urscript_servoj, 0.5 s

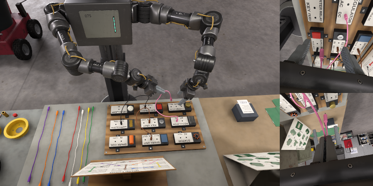R joints 77 -18 -88 64 -39 -2 74, 469 335 280, -1 79 -62, -100 0 0, 2. L joints 101 63 -119 92 -64 22 20, 478 447 220, -5 -32 -95, 99 -16 1, 70. Torso joints 905. Base. Camera 1060 174 1032, -61 3 -79, 5 100 0
servoj([1.3461, -0.3138, -1.5338, 1.1212, -0.6833, -0.0347, 1.2978]) # right
rq_move(249) # right
servoj([1.7713, 1.0991, -2.0723, 1.6001, -1.1255, 0.3913, 0.3530]) # left
rq_move(93) # left
set_torso([0.905])
set_base([0.000, 0.000, 0.0000])

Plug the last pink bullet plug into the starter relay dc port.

servoj([1.3459, -0.3121, -1.5335, 1.1225, -0.6828, -0.0344, 1.2975]) # right
rq_move(255) # right
servoj([1.7781, 1.0887, -2.0715, 1.6072, -1.1412, 0.3781, 0.3679]) # left
set_base([0.000, 0.000, 0.0004])
